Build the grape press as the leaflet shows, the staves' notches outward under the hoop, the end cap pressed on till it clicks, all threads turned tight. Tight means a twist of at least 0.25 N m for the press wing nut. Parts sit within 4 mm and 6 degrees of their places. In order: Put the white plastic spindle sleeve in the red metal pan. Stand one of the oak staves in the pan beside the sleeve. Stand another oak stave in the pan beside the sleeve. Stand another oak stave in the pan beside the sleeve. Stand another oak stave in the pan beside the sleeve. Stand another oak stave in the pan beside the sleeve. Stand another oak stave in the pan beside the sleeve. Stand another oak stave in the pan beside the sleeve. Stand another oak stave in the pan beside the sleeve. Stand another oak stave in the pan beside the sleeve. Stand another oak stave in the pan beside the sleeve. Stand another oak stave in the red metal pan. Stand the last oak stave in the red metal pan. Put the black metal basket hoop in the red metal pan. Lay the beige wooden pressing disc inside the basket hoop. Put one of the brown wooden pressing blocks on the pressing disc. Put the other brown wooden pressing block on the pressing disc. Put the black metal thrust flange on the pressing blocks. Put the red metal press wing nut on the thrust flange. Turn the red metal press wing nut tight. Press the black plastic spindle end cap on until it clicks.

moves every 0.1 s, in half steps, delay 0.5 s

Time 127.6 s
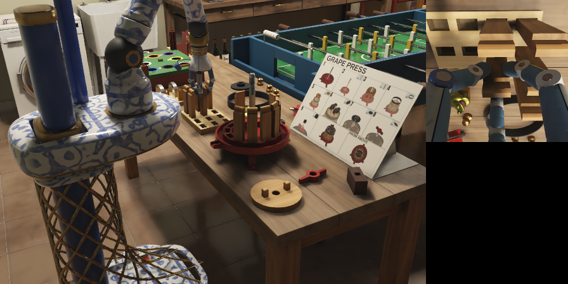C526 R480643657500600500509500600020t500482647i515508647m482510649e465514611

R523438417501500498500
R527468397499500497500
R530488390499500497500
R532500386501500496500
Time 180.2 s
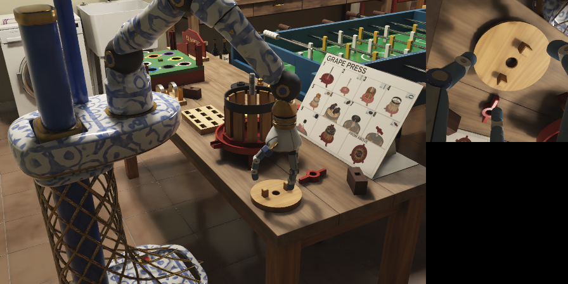C526 R536652508500600500458500591102t500465653i561535647m438535647e481535531

hold
hold
R499500502
Ri492495500m508496500
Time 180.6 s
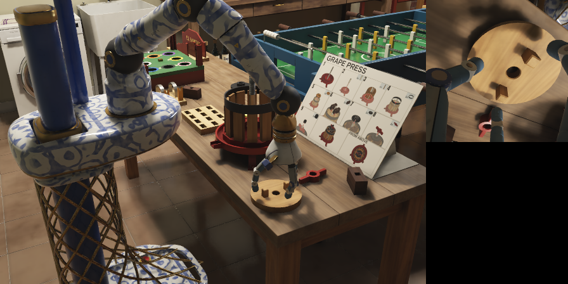C526 R536661509499600500458500591095t500475649i561535647m438535646e484539529

Ri483490502m517490502
Ri484490502m517490502
Ri486492500m514492500
Ri486493499m512494499
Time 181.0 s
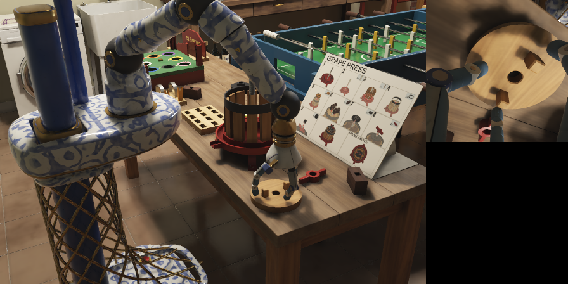C526 R536663509500600500458500591092t500479647i561535647m438535646e484541529

Ri483493499m515494499
Ri484495500
Ri485497500m515497500
hold
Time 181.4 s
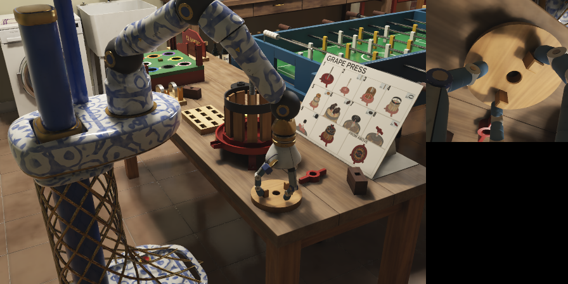C526 R536663509500600500458500591072t500479647i549527648m451527648e484541529

hold
R500476500
R500448500
R499414504
R499390509500504500500
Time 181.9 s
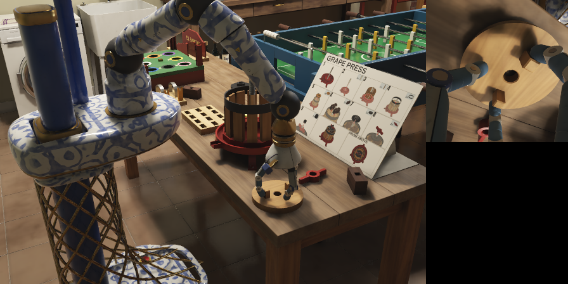C526 R536663509500600500458500591070t500479647i548524648m451524648e484541529

R497378515500508500500
R495376521502512501500
R493382532502516501500
R490382539502522501500
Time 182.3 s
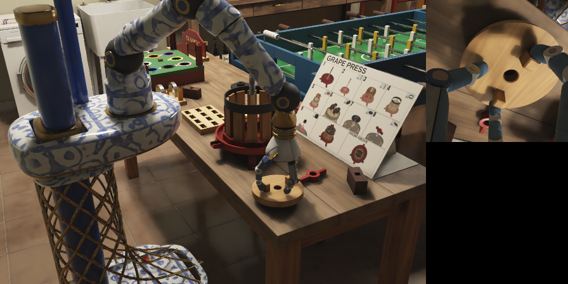C526 R536656509500600500458500591070t500479647i548524648m451524648e482537530

R488388553502530501500
R486396566502536501500
R483410581502544501500
R480422593502552501500
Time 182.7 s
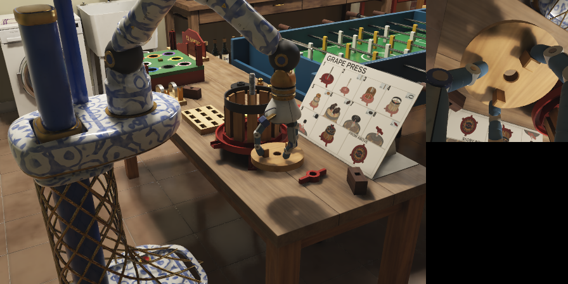C526 R535630513500600499464501593070t500479647i548524648m451524648e474523537

R477440603502558501500
R475456614502564501500
R474470618502566501500
R475478621503568499500
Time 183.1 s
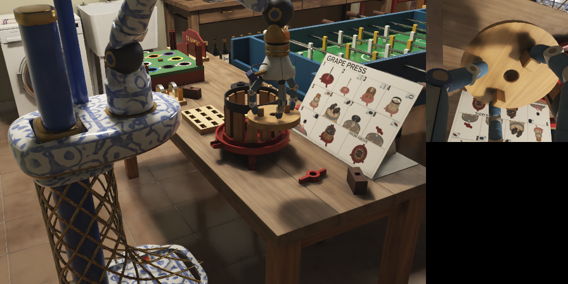C526 R533607525500600499487501599070t500479647i548524648m451524648e464511549

R476482619504568501500
R473484620503568502500
R474490616502564501500
R477494608502560501500
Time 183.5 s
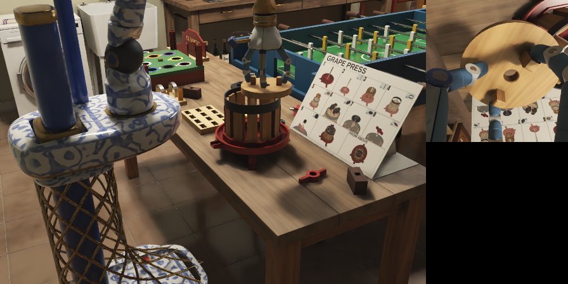C526 R527595548501600499532501595070t500479647i548524648m451524648e454503564

R483500581502546501500
R490506549502528501500
R494506523503512499500
R498502506
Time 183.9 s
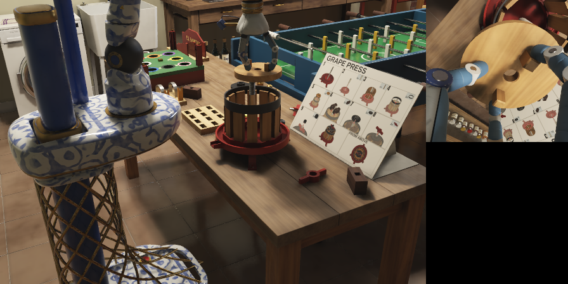C526 R522591574501600499574500568070t500479647i548524648m451524648e445499573

hold
hold
R499508497503500499500
R499516494504502498500
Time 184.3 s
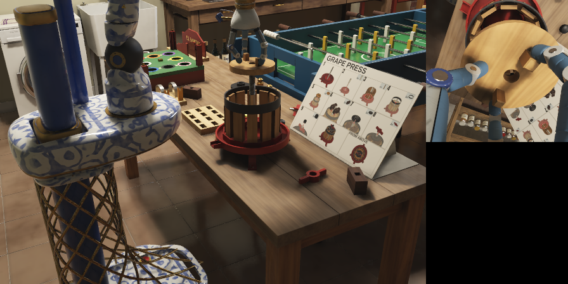C526 R518592589500600499590500543070t500479647i548524648m451524648e443499577

R501518496
R501518498
R500526500
R500538500
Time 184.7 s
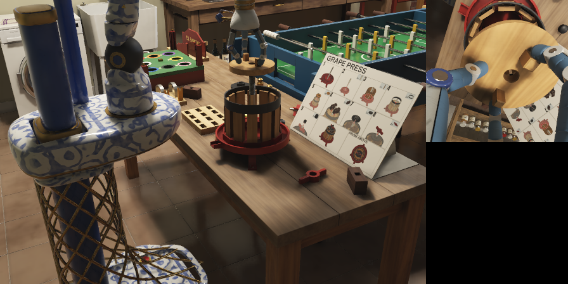C526 R518592589501600500590499543070t500479647i548524648m451524648e443499577

R500550500
R500560500
R498564499
R498564499
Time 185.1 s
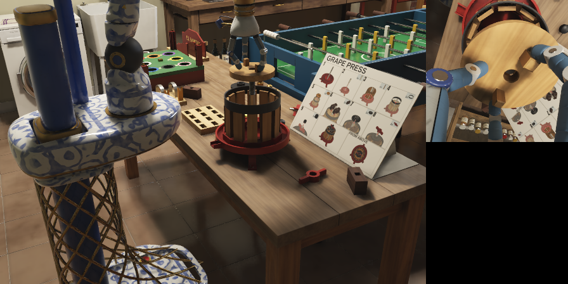C526 R518597588501600501591498542070t500479647i548524648m451524648e444499576

R500562500
R500554500e537514489
R500542500
R498530499
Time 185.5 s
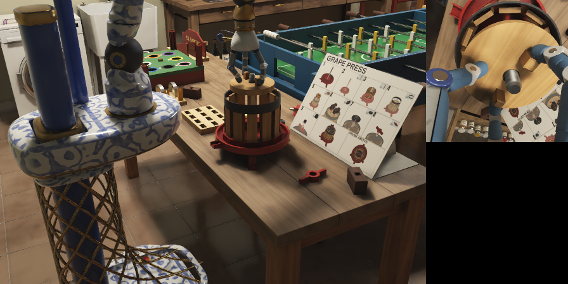C526 R518609588501600501591498542070t500479647i548524648m451524648e450500575

R498514499
hold
R500498500
hold
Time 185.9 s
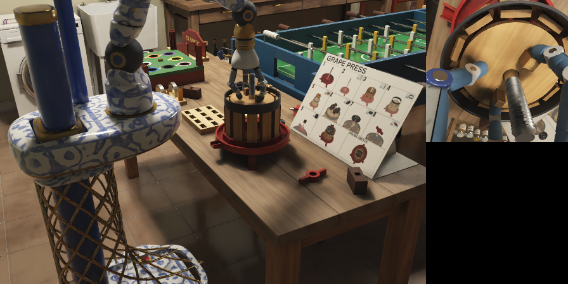C526 R518622589501600501591499542070t500479647i548524648m451524648e458503574

Ri509505500m491505500
Ri513507499m487507499
Ri516510497m484510497
R500500500i512508498m488508498
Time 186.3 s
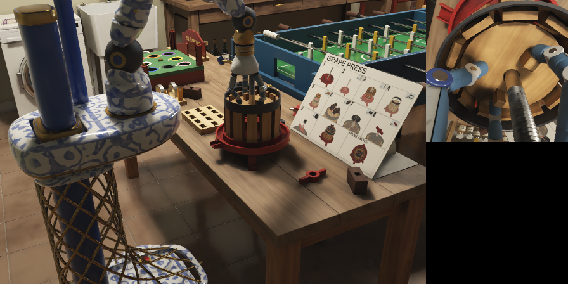C526 R518625589501600501591498542070t500479647i548524648m452524648e461504573

Ri503504499m497504499
Ri498501500m502501500
Ri496500500m504500500
Ri497500500m503500500
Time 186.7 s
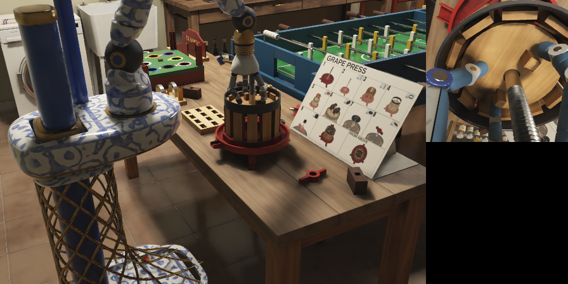C526 R518625589502600501591498542083t500479647i557529648m443529648e461504573

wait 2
R500478500t500485500i497499500m503499500
R499456504t500477500i493496500m508496500
R499446523500496500500i489494500m511494500
R498450549500494500500i489494500m511494500
R498468581499490502500i489494500m511494500
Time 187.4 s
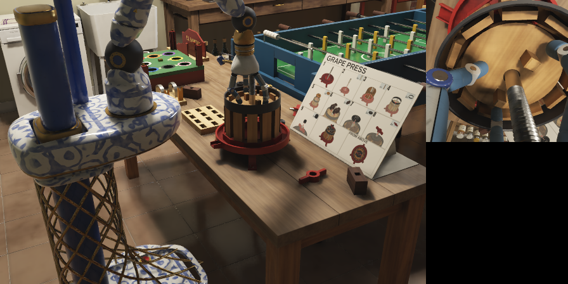C526 R518625589502600501591498542090t500479647i560534647m440534646e461504573

R495488606499488502500i489494500m511494500
R497506617499486502500t500501499i499499500m501499500
R494516618500486500500t500508498i491495499m509495499
R493522616500486500500t500499500i498499500m502499500
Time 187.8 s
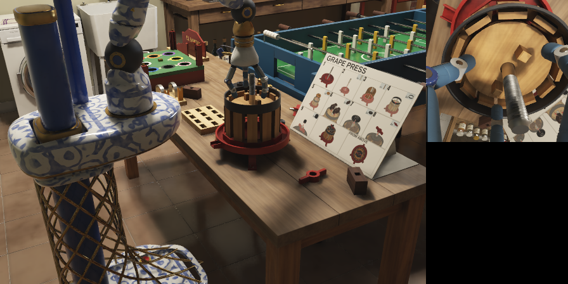C526 R518618591502600501590498543094t500460647i554531647m446531646e456502574

R491526615502486501500i496497500m504497500
R489528614502486501500i498499501m501499501
R485528613502486501500i498499500
R478528613500486500500
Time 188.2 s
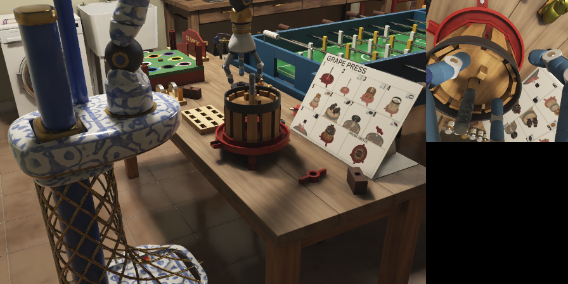C526 R517614612501600500586499551078t500457647i543525647m458525646e458503580

R472528612501486498500
R464528609503486499500e522536559
R458526607503486499500e520538560
R455526605501486498500
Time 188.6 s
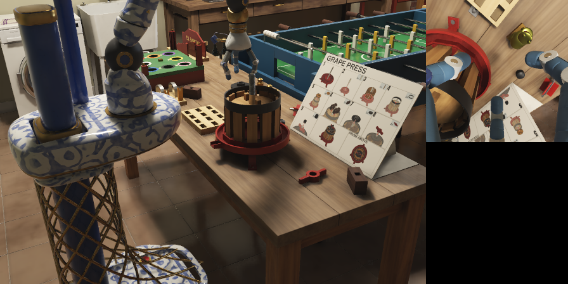C526 R514620640500600500580500561073t500456647i539522647m461522647e470511593

R448528603500486500500
R442528598502486501500
R437528595503486499500
R433528594503486499500
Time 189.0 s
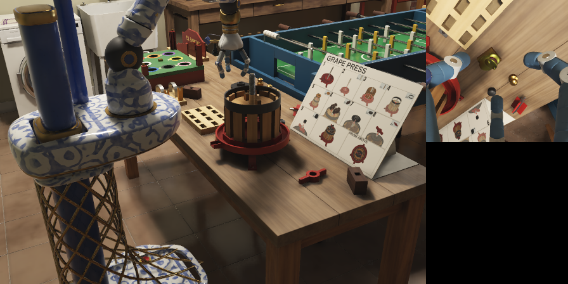C526 R508626662500600499574501568072t500456647i538522646m461522647e474517604

R430528590501486498500
R430530590501486498500
R430534590502488501500
R435540584502488501500
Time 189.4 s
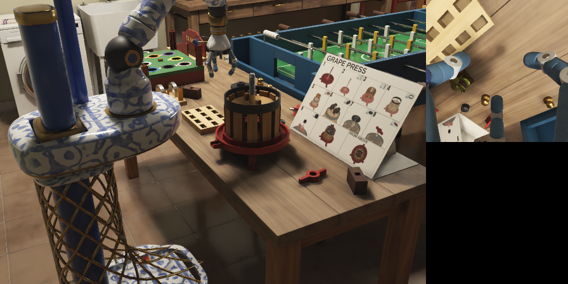C526 R497632684499600499566501575072t500456647i538522646m461522647e475526619

R442546574503488499500
R459544552503492499500
R480536530503496499500
R494520513
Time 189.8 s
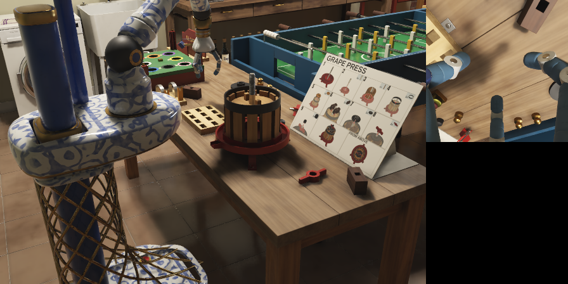C526 R481639705500600499558501582072t500456647i538522646m461522647e469537635

R498506503
hold
hold
hold
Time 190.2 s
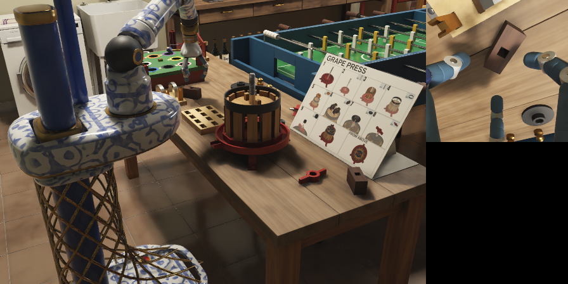C526 R469648720500600499551501586072t500456647i538522646m461522647e462550647

hold
R505516503
R507532507
R504544508
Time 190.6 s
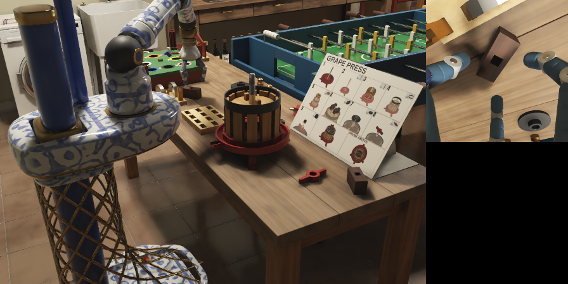C526 R468651722500600500551500586072t500456647i538522646m462522647e461553648

R503546507
R501540503
R502528501
R501514498500500500500
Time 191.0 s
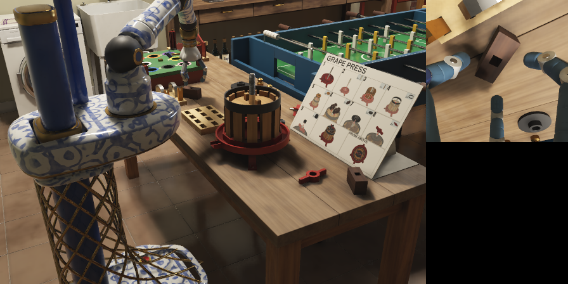C526 R468653722500600500551500586072t500456647i538522646m461522647e462554649

hold
R500500500
hold
Rt500509500i494497500m507496500
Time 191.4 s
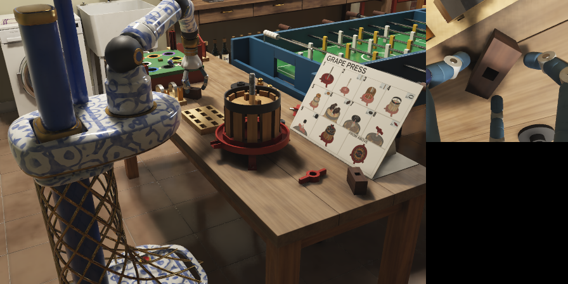C526 R469662723500600500551500586072t500456647i538522646m462522647e461561651

Ri495497500m506497500
Rt500509500i495497501m506497500
Rt500508500i495497501m506497500
Ri495497500m506497500
Rt500505500i494496500m506497500
Rt500505500i494496500m505497500
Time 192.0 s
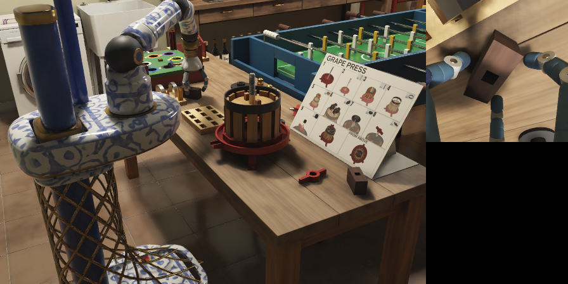C526 R469664723500600500551500586065t500460647i536521646m464521647e461563652

Rt500505499i494496499m506496499
Ri493496499m506494499
Rt500505498i493494498m506493498
Rt500505497i493493497m506491497
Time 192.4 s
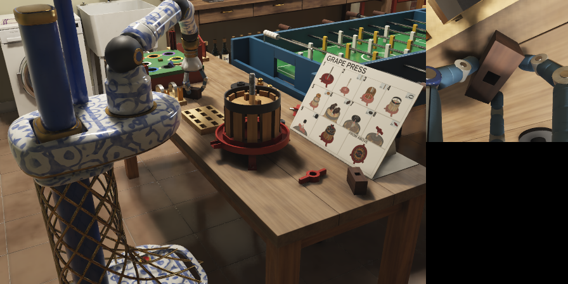C526 R469664723500600500551500586051t500468647i530518647m470517647e461563652

Ri496492497m504491497
Rt500507496m503492497
R500496500
R500474500
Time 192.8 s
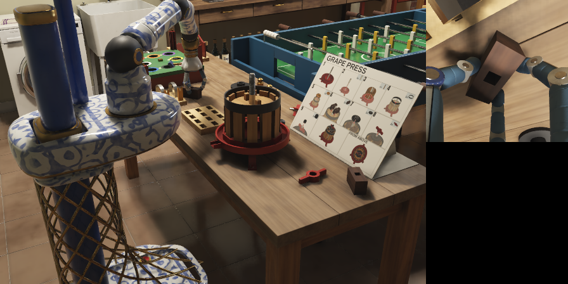C526 R469664723500600500551500586044t500470647i526516647m475516647e461563652

R501448498e506470487
R502416494
R502390489500498500500
R505378482500496500500
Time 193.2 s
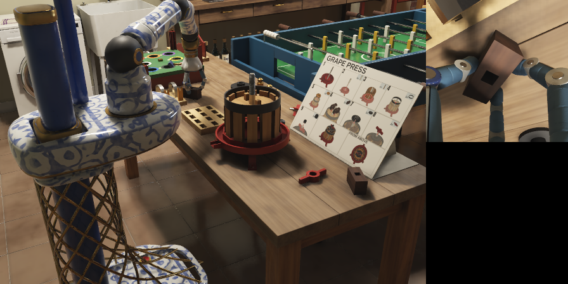C526 R469664723500600500551500586041t500467646i522513646m477512646e461563652

R510380471499494502500
R518390452499490502500
R528404432499486502500
R534426412497482501500
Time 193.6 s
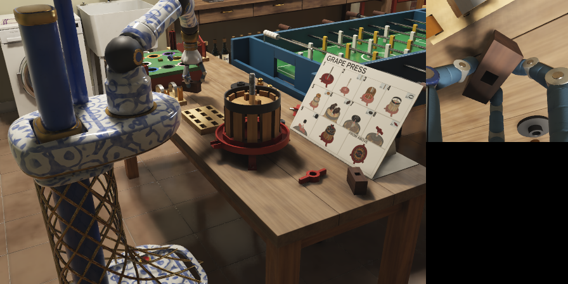C526 R469653723500600500551500586040t500467646i522513646m477512646e462556649

R540446399498480499500e521428413
R545454393500478500500
R544454390499478502500
R544454390497478501500
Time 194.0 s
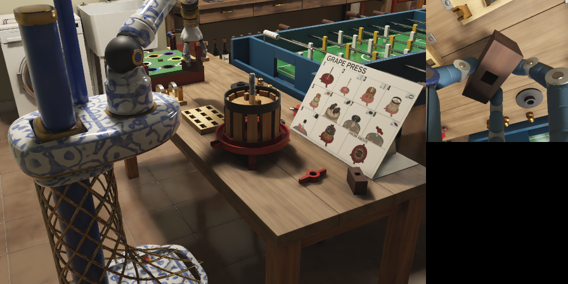C526 R472628717500600501546500589040t500467646i522513646m477512645e463538639

R543454391497478501500
R544454390497478501500
R544456390497478501500
R543456391498478503500
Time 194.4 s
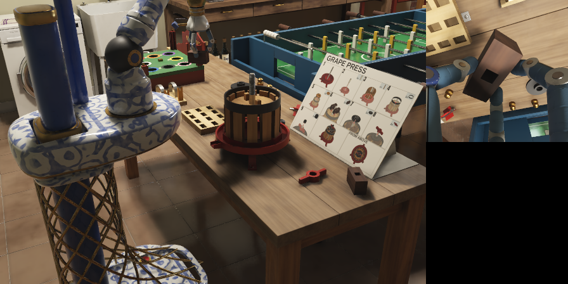C526 R480614696500600501533499594040t500467646i522513645m478512645e467522620

R543454391498478503500
R545454393497476501500
R544456394498478499500
R545454393500478500500
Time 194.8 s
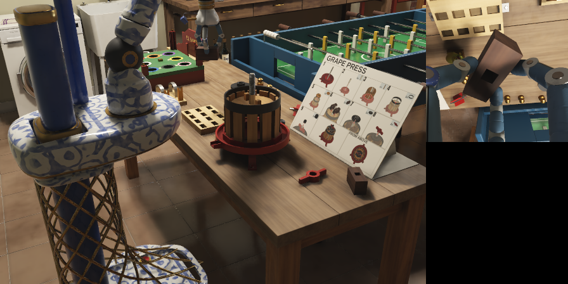C526 R490604673500600501517499599040t500467646i522513645m478512645e464510601

R543454391499478502500
R545454393497478501500
R544454394497478501500
R545454393497478501500
